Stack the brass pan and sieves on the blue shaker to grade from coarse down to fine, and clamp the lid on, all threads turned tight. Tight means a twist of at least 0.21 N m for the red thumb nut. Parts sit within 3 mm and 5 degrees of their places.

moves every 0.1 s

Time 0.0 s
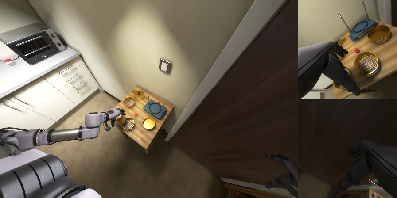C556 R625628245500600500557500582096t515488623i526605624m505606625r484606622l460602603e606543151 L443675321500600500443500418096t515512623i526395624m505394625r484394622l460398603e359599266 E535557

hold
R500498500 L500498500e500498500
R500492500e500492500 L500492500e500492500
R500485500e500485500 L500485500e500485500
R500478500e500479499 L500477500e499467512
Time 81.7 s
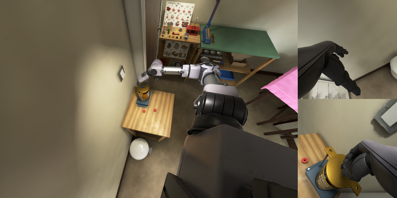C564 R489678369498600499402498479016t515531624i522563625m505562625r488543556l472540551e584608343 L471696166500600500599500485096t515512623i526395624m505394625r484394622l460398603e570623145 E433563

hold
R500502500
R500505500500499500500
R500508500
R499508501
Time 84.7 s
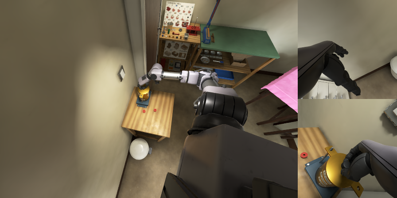C564 R490685369498600506402500479016t517531624i522564626m505559623r488543556l472540551e584616338 L471696166500600500599500485096t515512623i526395624m505394625r484394622l460398603e570623145 E433563

R500506500
hold
hold
R501500501
R501494500
R500488500
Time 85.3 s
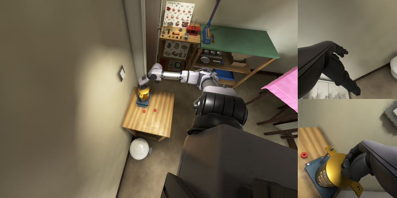C564 R490685369499600507402500479016t516531624i522564626m505560623r488543556l472540551e584615338 L471696166500600500599500485096t515512623i526395624m505394625r484394622l460398603e570623145 E433563

R500483500
R500485500
R500489500
R500494500
hold
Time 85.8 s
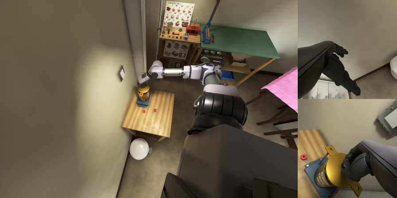C564 R490679369499600506402500479016t516531624i522564626m505560623r488543556l472540551e585607342 L471696166500600500599500485096t515512623i526395624m505394625r484394622l460398603e570623144 E433563

hold
hold
R499501501
R499504501499500499500
R499506500
R500508500
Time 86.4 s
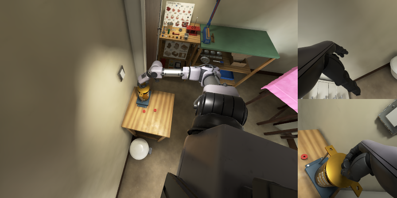C564 R490680369499600505402500479016t516531624i522564626m505560623r488543556l472540551e584610341 L471696166500600500599500485096t515512623i526395624m505394625r484394622l460398603e570623145 E433563

R500510501
R500512500
R500511500
R500510501
R500507500
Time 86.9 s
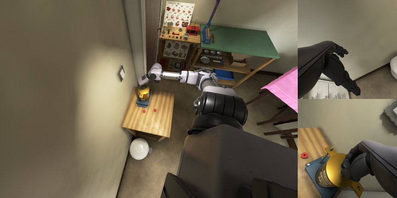C564 R490685369499600505402500479016t517531624i522564626m505559623r488543556l472540551e583617338 L471696166500600500599500485096t515512623i526395624m505394625r484394622l460398603e570623145 E433563

hold
hold
R501499501
R501493500
R500487500
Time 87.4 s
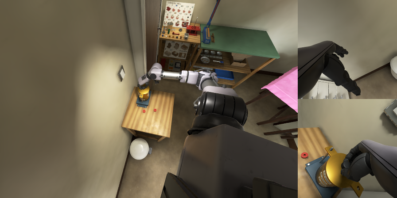C564 R490684369500600506402501479016t516531624i522564626m505560623r488543556l472540551e583615338 L471696166500600500599500485096t515512623i526395624m505394625r484394622l460398603e570623145 E433563

R500483500
R500485501t505537483m500484492
R500490500
R500494500
hold
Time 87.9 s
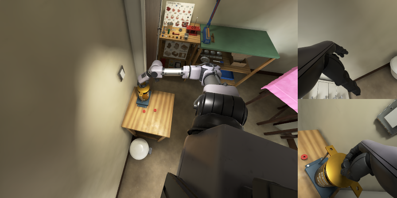C564 R490678369500600505402501479016t517531624i522564626m505559623r488543556l472540551e585608342 L471696166500600500599500485096t515512623i526395624m505394625r484394622l460398603e570623144 E433563

hold
hold
R498506503495497500500
R497511505490494500500
R496512503491494501500
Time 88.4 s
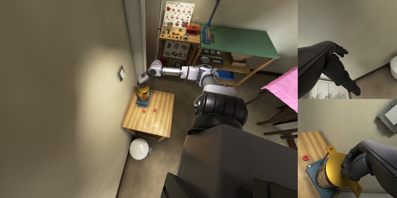C564 R489681370499600499403499475016t517531624i522564626m505559623r488543556l472540551e581612341 L471696166500600500599500485096t515512623i526395624m505394625r484394622l460398603e570623145 E433563

R498510501
R500511500
R500512500
R500511500
R500510500
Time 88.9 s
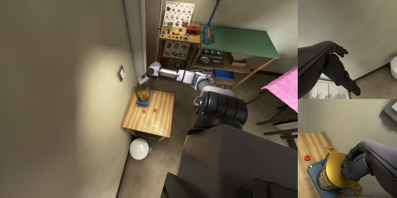C564 R489687370499600495404498472016t517531624i522564626m505559623r488543556l472540551e577619338 L471696166500600500599500485096t515512623i526395624m505394625r484394622l460398603e570623145 E433563

R500506500
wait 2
Rt502528489i499483494m500488495
R500500500t500510497i499494498m500496498
Rt500499500i500501500m500501500
hold
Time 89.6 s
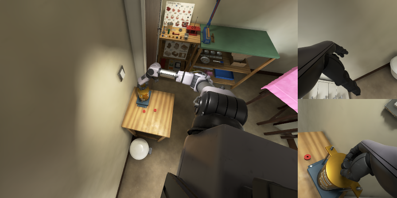C564 R489688370499600496404498472020t517529624i522566626m505561623r488543556l472540551e577620337 L471696166500600500599500485096t515512623i526395624m505394625r484394622l460398603e570623145 E433563

Ri500501500
R500499500t500500499m500501500
R500498500t500498500i500503500m500503500
R500495500t499493500i501506500m500508501r500499503l500499502
R500489500t498490500i501508499m500513501r500499505l500499504
R500483499t498490500i501508499m500513501r500499506l500499504
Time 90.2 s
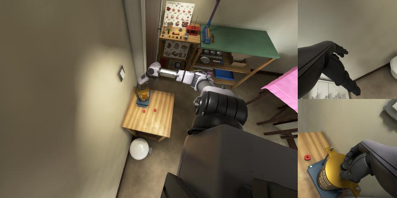C564 R489686370499600496404498472033t517523624i523572626m505569624r488542558l472539552e578619338 L471696166500600500599500485096t515512623i526395624m505394625r484394622l460398603e570623145 E433563

R499482493t499494500m500508501r500499506l500499505
R497485485t499498500m500503501r500499505l500499504
R494492472r500499504l500499504
R493499462500499500500
R495508454501499500500
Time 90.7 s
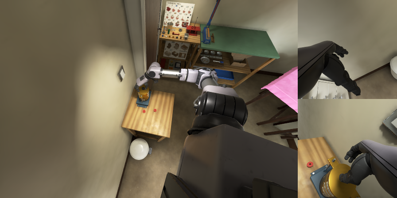C564 R487680359499600496404498472045t515517624i523577625m505577625r489540565l473538559e583615339 L471696166500600500599500485096t515512623i526395624m505394625r484394622l460398603e570623145 E433563

R497514451501499500500
R500522450
R502527453501499500500
R505533458
R506538462501500499500
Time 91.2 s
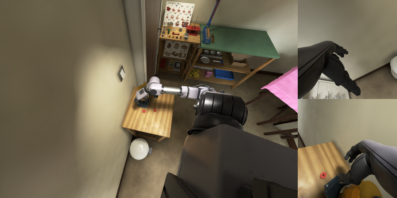C564 R487692336499600498404499470045t515517624i523577625m505577625r489540566l473538559e586633319 L471696166500600500599500485096t515512623i526395624m505394625r484394622l460398603e570623145 E433563

R507545471501500499500
R507547480
R506549491501500500500i500499500
R504548500
R502542507501500500500
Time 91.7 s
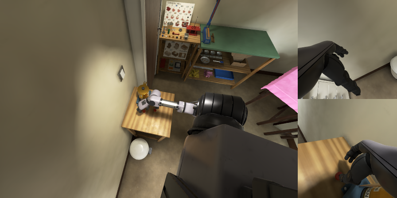C564 R490716327500600499404500471044t515517624i523576625m505577625r489540566l473538559e581645300 L471696166500600500599500485096t515512623i526395624m505394625r484394622l460398603e570623145 E433563

R500534510501499500500
R499523510
R498516509
R499507506
R500502502
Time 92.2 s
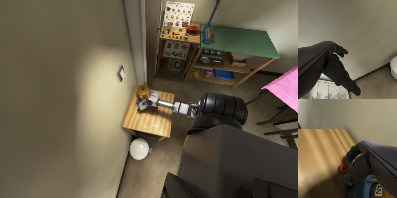C564 R490727331500600500405500470044t515517624i523576625m505577625r489540566l473538559e574647300 L471696166500600500599500485096t515512623i526395624m505394625r484394622l460398603e570623145 E433563

hold
hold
R500507500500499500500t500503500i500497500m500496500
R500514500t500505500i500496500m500495500
R499513500i500496500m500495500
